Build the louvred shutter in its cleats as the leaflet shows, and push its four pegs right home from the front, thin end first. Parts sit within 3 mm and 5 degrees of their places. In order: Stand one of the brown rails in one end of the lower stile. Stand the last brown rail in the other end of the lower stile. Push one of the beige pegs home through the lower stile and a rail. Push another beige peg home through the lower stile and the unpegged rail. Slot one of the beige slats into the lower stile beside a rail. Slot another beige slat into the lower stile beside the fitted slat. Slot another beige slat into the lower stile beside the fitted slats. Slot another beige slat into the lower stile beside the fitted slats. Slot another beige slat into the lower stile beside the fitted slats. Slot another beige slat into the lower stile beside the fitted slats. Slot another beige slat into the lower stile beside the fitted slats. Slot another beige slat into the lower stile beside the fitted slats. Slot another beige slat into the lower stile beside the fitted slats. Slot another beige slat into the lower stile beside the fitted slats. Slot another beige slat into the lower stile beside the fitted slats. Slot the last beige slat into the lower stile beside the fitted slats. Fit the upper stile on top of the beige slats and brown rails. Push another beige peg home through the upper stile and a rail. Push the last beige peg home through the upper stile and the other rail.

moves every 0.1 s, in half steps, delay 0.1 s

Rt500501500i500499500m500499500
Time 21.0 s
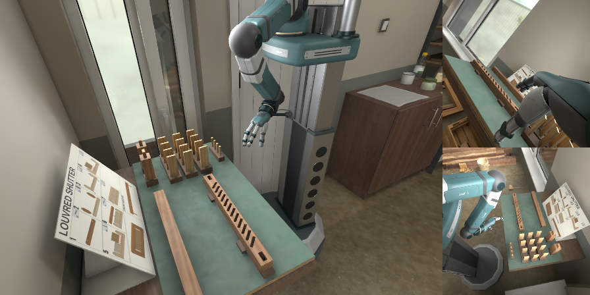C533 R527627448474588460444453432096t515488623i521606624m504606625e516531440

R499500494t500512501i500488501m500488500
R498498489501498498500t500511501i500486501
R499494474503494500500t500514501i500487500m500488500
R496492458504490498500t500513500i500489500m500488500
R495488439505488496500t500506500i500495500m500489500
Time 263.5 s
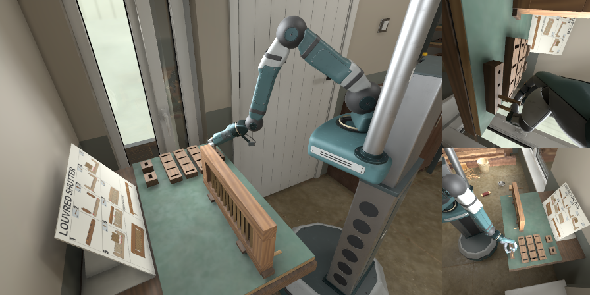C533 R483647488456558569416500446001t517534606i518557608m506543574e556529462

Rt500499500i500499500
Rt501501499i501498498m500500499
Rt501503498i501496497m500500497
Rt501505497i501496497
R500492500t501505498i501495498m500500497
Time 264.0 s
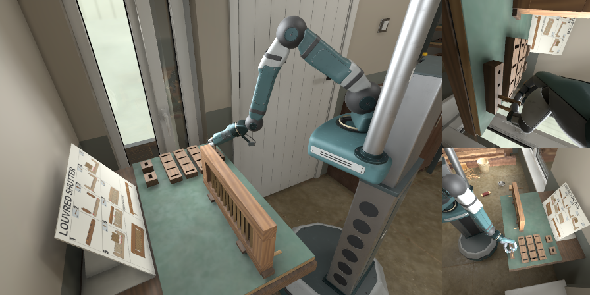C533 R483647488456558569416500446000t518535606i519555607m506543572e556529462

R500484500m500500497
R500472500t500505498m500500497
R500462500m500500497
R502462497496502499500i500495498m500500497
R504470495492504501500
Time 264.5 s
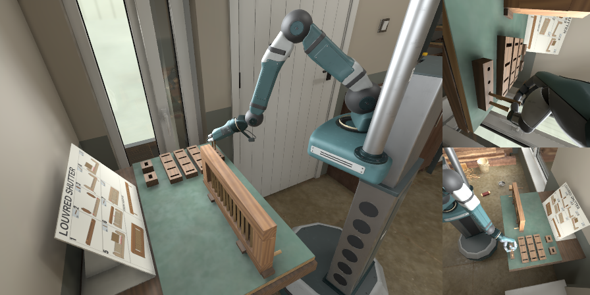C533 R483640488456558569416500446000t517536606i519555608m506543568e560525461

R503480492489506502500t501505498m500500497
R503490492486506499500
R504492491484508498500
R505492489481508499500m500501498
R506494485476512499500
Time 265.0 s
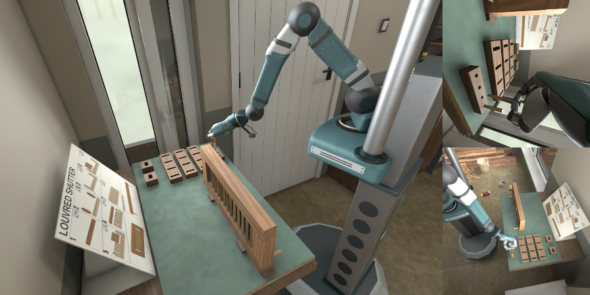C533 R484636485460566563413493452000t517536606i519555608m506543564e564520460

R509492482473514500500
R510492480470516500500
R510492480468518499500
R508492479468518499500
R508492479468518499500
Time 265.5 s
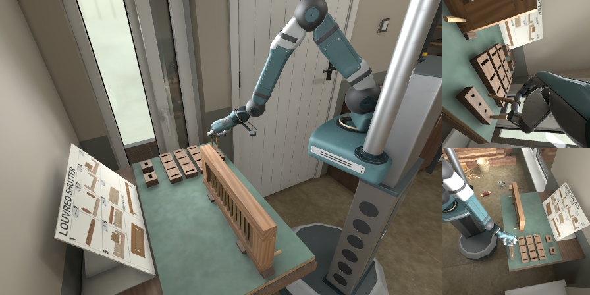C533 R487635479468582548407482468000t517536606i519555608m506544563e568516458

R510492480470518497500
R510492480470518497500
R510492480470520497500
R510494480470520497500
R510494480470520497500
